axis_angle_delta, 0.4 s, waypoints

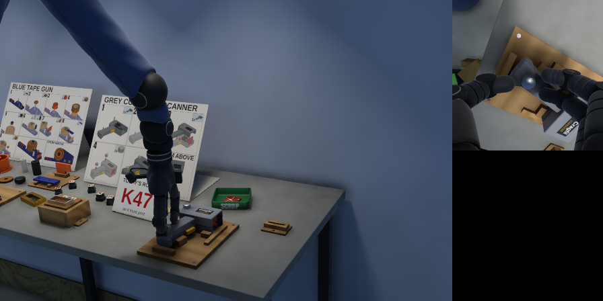R 505 -612 883, 0 1 -100, 97 -23 0, 34, tips 0 -29 159, 15 27 160, -15 27 160. Camera -708 -585 1520, 93 -14 -34, -17 -98 -5

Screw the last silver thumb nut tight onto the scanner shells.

position: 0.1 0.0 1.0; gripper: 4.9; thumb: 0.0 -0.7 0.1; index: 0.0 0.8 0.1; middle: 0.0 0.8 0.1
